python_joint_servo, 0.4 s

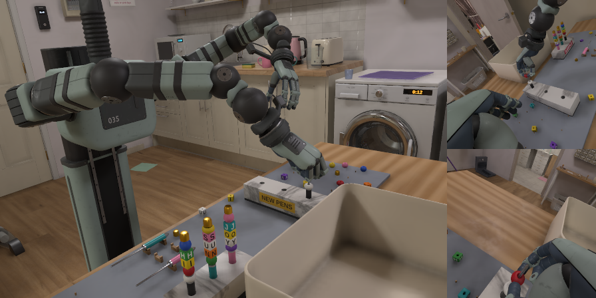R joints 104 -9 62 41 41 -16 -14, 665 97 107, -10 44 -89, 99 -1 -12, 5, tips 14 25 91, 15 50 92, 5 36 57, -8 35 50. L joints 148 67 50 105 54 -30 -58, 470 267 218, -15 -31 -94, -90 43 1, 81, tips 13 10 103, 18 -89 104, 3 -89 105, -11 -90 102. Torso joints 644. Base. Camera 1002 -510 410, -66 68 -32, 74 67 -8
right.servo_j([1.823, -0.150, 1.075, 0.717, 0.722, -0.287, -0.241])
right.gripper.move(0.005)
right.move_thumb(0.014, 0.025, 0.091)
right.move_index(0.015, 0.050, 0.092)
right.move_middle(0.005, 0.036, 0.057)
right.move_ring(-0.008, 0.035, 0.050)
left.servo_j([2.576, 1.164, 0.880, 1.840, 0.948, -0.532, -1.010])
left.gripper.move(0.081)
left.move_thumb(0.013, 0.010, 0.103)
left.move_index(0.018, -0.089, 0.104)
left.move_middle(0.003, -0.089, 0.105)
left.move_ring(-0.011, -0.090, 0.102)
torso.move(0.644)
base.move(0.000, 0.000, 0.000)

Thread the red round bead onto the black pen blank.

right.servo_j([1.784, -0.141, 1.066, 0.736, 0.690, -0.247, -0.237])
right.gripper.move(0.006)
right.move_thumb(0.014, 0.024, 0.091)
right.move_index(0.015, 0.051, 0.092)
